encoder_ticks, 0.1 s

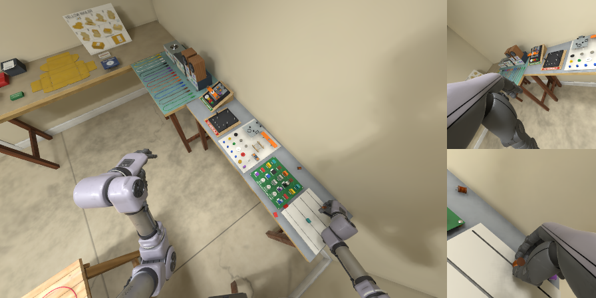R joints -35 35 82 -17 -32 91, 229 -576 37, 3 0 -100, 60 -80 2, 10, tips 15 35 124, 22 61 125, 5 60 125, -12 43 55, -28 40 50. L joints 8 -1 139 2 -106 -9, 427 265 373, 7 6 -100, -99 15 -5, 96, tips 15 12 123, 26 -105 124, 5 -106 125, -16 -106 122, -40 -102 103. Torso joints 738. Base. Head -6 64. Camera 221 -6 930, 43 -4 -90, -10 -100 0
1653,2446,2980,1859,1684,3087,10,15,35,124,22,61,125,5,60,125,-12,43,55,-28,40,50,2138,2037,3627,2068,838,1943,96,15,12,123,26,-105,124,5,-106,125,-16,-106,122,-40,-102,103,738,0,0,2048,1983,2779

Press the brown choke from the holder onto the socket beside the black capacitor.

1657,2444,2983,1867,1669,3068,0,16,46,121,22,55,123,5,55,123,-12,43,56,-28,41,50,2137,2038,3627,2068,838,1943,96,15,12,123,26,-105,124,5,-106,125,-16,-106,122,-40,-102,103,738,0,0,2048,1983,2779
